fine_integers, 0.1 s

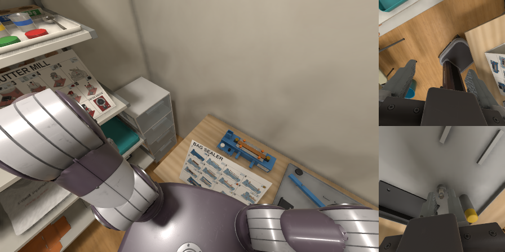R 117 -521 54, 0 0 -100, -98 -19 0, 23. L 171 410 391, 0 1 -100, 48 -88 0, 94. Base. Camera 12 15 905, 59 14 -80, 22 -97 0
11678,-52096,5438,24192,-20017,21,2336,17084,40994,39130,-30391,-7734,-71,9400,0,0,0

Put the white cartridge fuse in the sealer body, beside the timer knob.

11772,-52154,4445,24187,-20009,39,2336,17112,40976,39134,-30386,-7734,-70,9400,-2,8,1
